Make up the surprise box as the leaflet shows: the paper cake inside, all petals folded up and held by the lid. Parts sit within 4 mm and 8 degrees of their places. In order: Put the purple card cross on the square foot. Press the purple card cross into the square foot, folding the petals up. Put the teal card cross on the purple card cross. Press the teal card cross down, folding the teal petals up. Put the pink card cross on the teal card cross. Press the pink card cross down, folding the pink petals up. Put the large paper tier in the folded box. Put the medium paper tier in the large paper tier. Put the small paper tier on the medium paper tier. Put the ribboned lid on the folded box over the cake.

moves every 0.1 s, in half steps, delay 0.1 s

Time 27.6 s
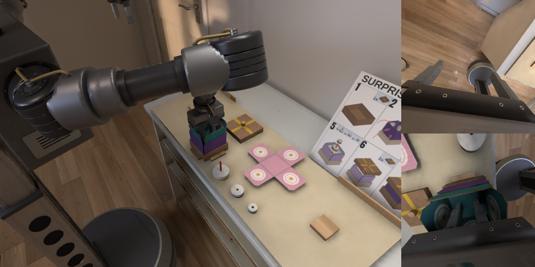C542 R489657419500600499415499447025e511560370 L399599563500600500568500426110e343520536

R496534499
R498518499
hold
hold
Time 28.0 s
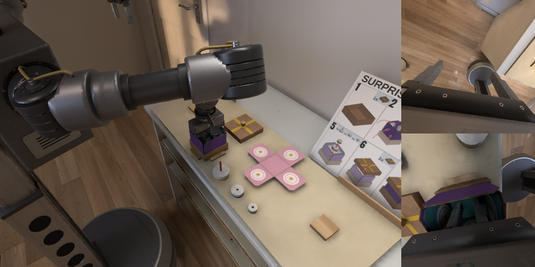C542 R489665419500600500415500447025e511566371 L399599563500600500568500426110e343520536

R502484501
R502462501
R500430500e498446487
R498412499e495434485
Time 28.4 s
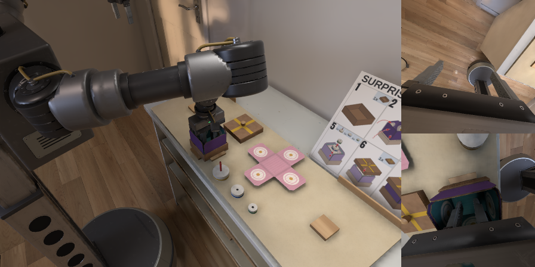C542 R489660419500600500415500447025e511563371 L399599563500600500568500426110e343520536

R503410499e494436481
R510424495e493450478
R533450491e496466471
R554476485500500500540
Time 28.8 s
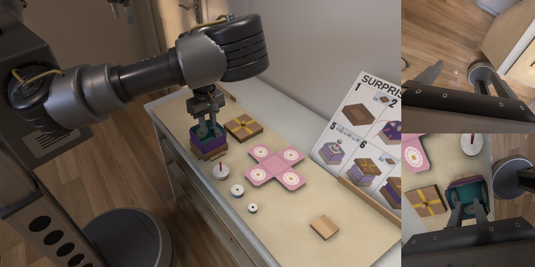C542 R490643419500600500415500447025e510551367 L399599563500600500568500426110e343520536

R578496479500500500540
R592508474500500500540
R600514470500500500540
R602514471500500500529
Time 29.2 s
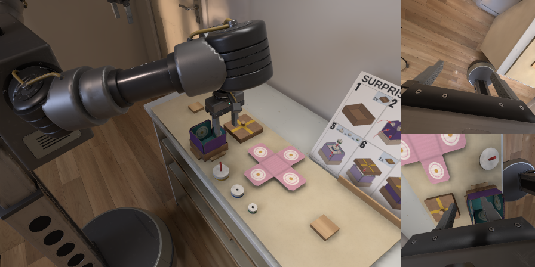C542 R504642415500600500415500447057e510551359 L399599563500600500568500426110e343520536

R599512472
R595514472
R578524477e502510501
R557536484
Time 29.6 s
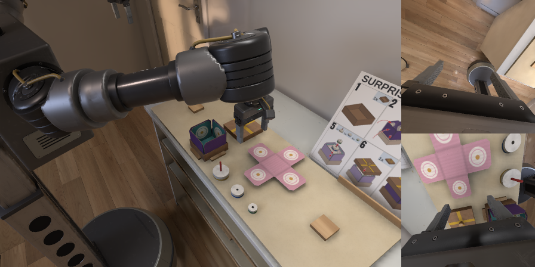C542 R524645409499600500415499447086e510554354 L399599563500600500568500426110e343520536

R530538494
R511536498
R502520501
R498508499
